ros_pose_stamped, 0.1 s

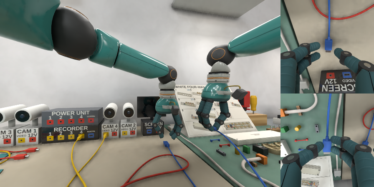R 550 -202 950, 7 5 -100, -24 97 3, 12, tips 0 -15 145, 12 14 146, -12 14 147. L 581 -52 897, 6 -1 -100, -14 99 -2, 27, tips 0 22 146, 12 -22 146, -12 -21 147. Base. Head 7 0. Camera 195 11 1061, 99 12 0, 12 -99 0
right_pose: {position: {x: 0.5504, y: -0.2015, z: 0.9495}, orientation: {x: -0.122, y: 0.991, z: 0.022, w: 0.040}}
right_gripper: {position: 0.0123}
right_thumb: {thumb_x: 0.0000, thumb_y: -0.0154, thumb_z: 0.1449}
right_index: {index_x: 0.0115, index_y: 0.0144, index_z: 0.1461}
right_middle: {middle_x: -0.0115, middle_y: 0.0136, middle_z: 0.1468}
left_pose: {position: {x: 0.5809, y: -0.0515, z: 0.8975}, orientation: {x: -0.069, y: 0.997, z: -0.007, w: 0.032}}
left_gripper: {position: 0.0268}
left_thumb: {thumb_x: 0.0000, thumb_y: 0.0224, thumb_z: 0.1455}
left_index: {index_x: 0.0115, index_y: -0.0217, index_z: 0.1462}
left_middle: {middle_x: -0.0115, middle_y: -0.0214, middle_z: 0.1466}
base: {forward: 0.0000, left: 0.0000, turn_left: 0.000}
head: {pan: 0.119, tilt: 0.001}

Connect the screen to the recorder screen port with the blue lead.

right_pose: {position: {x: 0.5500, y: -0.2015, z: 0.9484}, orientation: {x: -0.122, y: 0.991, z: 0.022, w: 0.039}}
right_gripper: {position: 0.0000}
right_thumb: {thumb_x: 0.0000, thumb_y: -0.0015, thumb_z: 0.1390}
right_index: {index_x: 0.0115, index_y: 0.0041, index_z: 0.1420}
right_middle: {middle_x: -0.0115, middle_y: 0.0014, middle_z: 0.1419}
left_pose: {position: {x: 0.5808, y: -0.0510, z: 0.8736}, orientation: {x: -0.068, y: 0.997, z: -0.007, w: 0.032}}
left_gripper: {position: 0.0266}
left_thumb: {thumb_x: 0.0000, thumb_y: 0.0225, thumb_z: 0.1455}
left_index: {index_x: 0.0115, index_y: -0.0218, index_z: 0.1462}
left_middle: {middle_x: -0.0115, middle_y: -0.0211, middle_z: 0.1465}
base: {forward: -0.0001, left: 0.0001, turn_left: 0.000}
